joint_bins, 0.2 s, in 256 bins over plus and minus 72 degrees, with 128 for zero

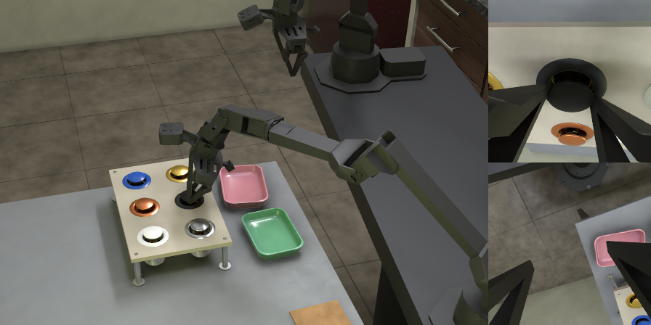R joints 51 9 78 -1 93 50, 316 -155 256, 0 -1 -100, -2 100 -1, 66. L joints 43 54 38 -15 70 37, 563 71 94, 40 -3 -92, 15 99 3, 37. Camera 671 1409 1131, -13 -80 -58, -99 15 1

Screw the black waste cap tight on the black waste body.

128 128 128 128 128 128 255 122 128 127 150 128 74 104
